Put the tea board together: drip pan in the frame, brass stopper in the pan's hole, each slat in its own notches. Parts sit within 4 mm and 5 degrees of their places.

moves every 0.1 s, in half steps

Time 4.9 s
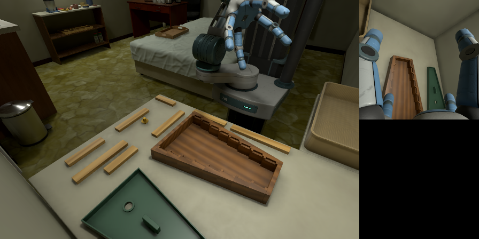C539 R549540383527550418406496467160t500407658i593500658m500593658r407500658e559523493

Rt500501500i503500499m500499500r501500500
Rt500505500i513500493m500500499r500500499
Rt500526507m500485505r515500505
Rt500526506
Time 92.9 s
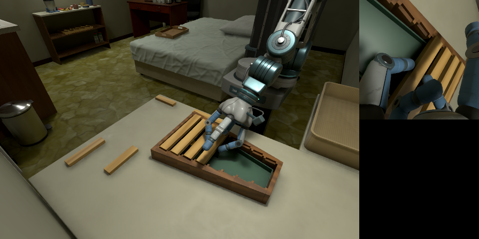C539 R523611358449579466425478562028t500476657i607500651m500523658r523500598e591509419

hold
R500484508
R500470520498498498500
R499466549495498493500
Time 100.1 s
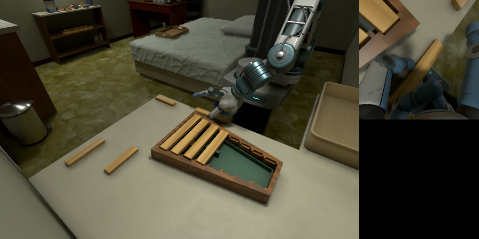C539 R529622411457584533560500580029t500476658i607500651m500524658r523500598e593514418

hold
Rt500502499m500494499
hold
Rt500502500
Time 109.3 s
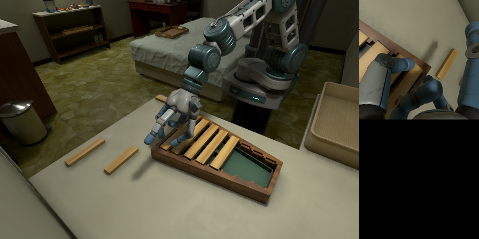C539 R483604358459582460420489560030t500476657i607500651m500525658r523500598e566515417

R390508514495500497500e413534497
R391508512494500499500
R391508512494500499500
R390506514494500499500
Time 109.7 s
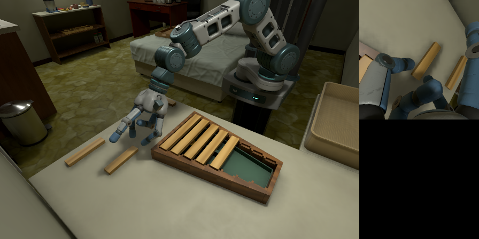C539 R459606361461582457420493560030t500476657i607500651m500525658r523500598e546523417

R390506514494500499500
R390506514494498499500
R391508512494498499500
R391510512494500499500
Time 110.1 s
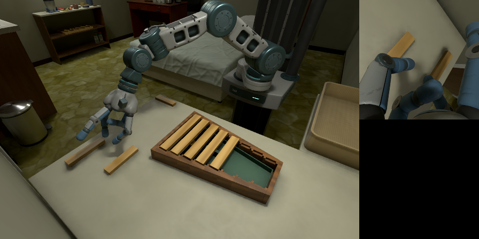C539 R435608364463581455420496560030t500476657i607500651m500525658r523500598e525532419

R393512511494500499500
R404522509494500499500
R421532505
R451536499496500499500
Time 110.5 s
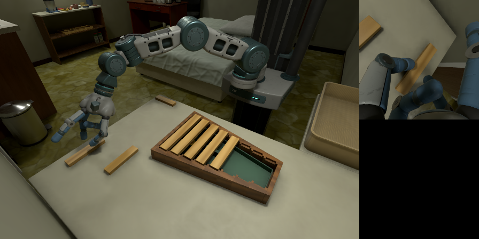C539 R416613366464580453420499560030t500476657i607500651m500525658r523500598e505544422

R477532495
R491520494
hold
hold
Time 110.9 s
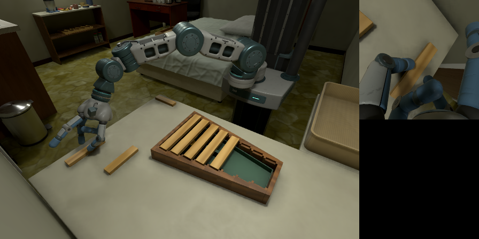C539 R414617365464580452420500560030t500476657i607500651m500525658r523500598e501548423

hold
R497510495
R494520490
R494522492e495520497
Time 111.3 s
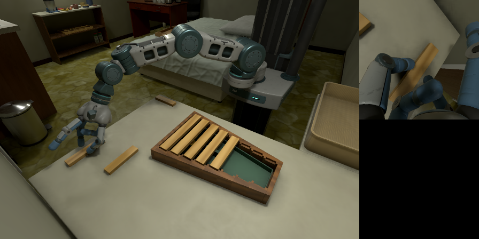C539 R413619364464580452420500560030t500476657i607500651m500525658r523500598e500550423

R498518498e497516497
R500510500e502512498
Re502502500
hold
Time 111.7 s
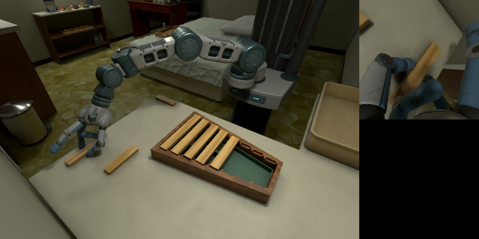C539 R413621364464580452420500560030t500476657i607500651m500525658r523500598e500552422

hold
Rt500502500m500493500
hold
hold
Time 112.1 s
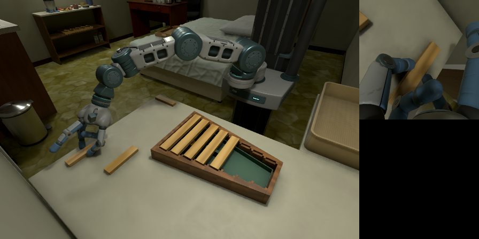C539 R413621364464580452420500560025t500476658i607500651m500521658r523500598e500552422

Rt500502500m500495499
Rt500503499m500493498
Rt500505499m500491497
Rt500506498m500490496
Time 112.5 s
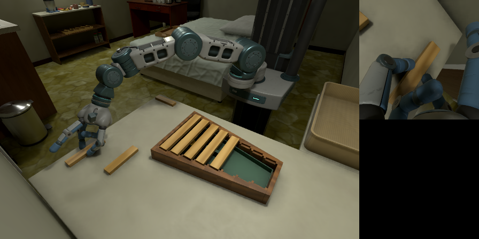C539 R413621364464580452420500560024t500477658i607500651m500519658r523500598e500552422

Rt500507498m500489496
Rt500507497m500488495
hold
hold
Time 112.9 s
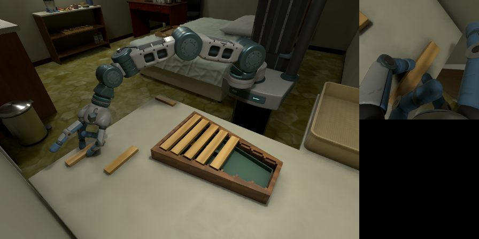C539 R413621364464580452420500560023t500477658i607500651m500519659r523500598e500552422

hold
R500498498
R500496498
R500492500
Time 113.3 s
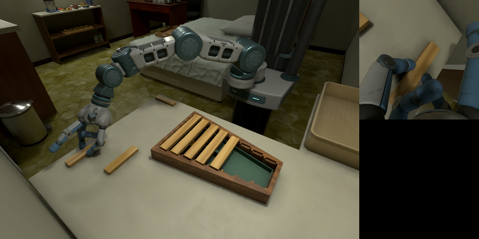C539 R413620364464580452420500560021t500478657i607500651m500518658r523500598e500552422

R502478500
R510468500
R531456497502500502500t500496501m500507501
R555452494t500494502m500508502
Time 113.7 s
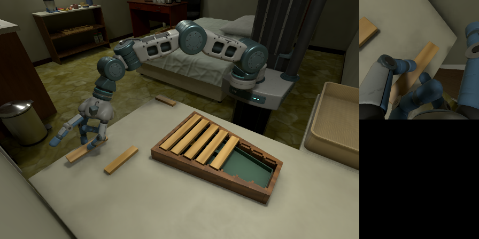C539 R418613363463580452420499560017t500479657i607500651m500515656r523500598e504547422

R576460489502500502500t500493502m500508502
R589476487503500503500t500498501m500503501
R597486487503500503500t500502499m500499500e594452482
R597490487503502503500e594458484
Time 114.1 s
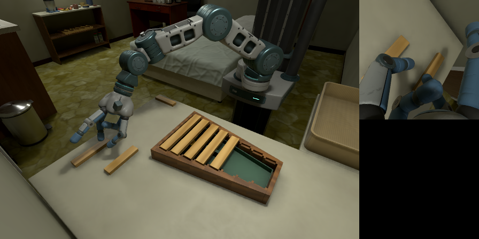C539 R437608361461579453420496560025t500476658i607500651m500520658r523500598e522534418

R597492489503502503500t500503499e591460488
R597492487503500503500m500499500
R597492487503500503500
R595492487504500501500
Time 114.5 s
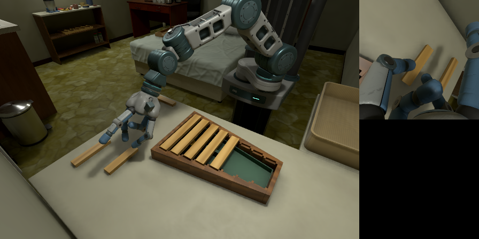C539 R458606358459579454420493560022t500478657i607500651m500518658r523500598e541526416

R595492487504500501500
R595492487503500503500
R597492487503500503500
R597492487503500503500
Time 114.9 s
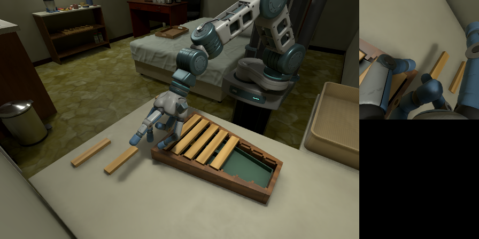C539 R479604355457579456420490560021t500478657i607500651m500518658r523500598e558519416

R595492487503502503500
R595492487504502501500
R597492487504500501500
R597492487503500503500
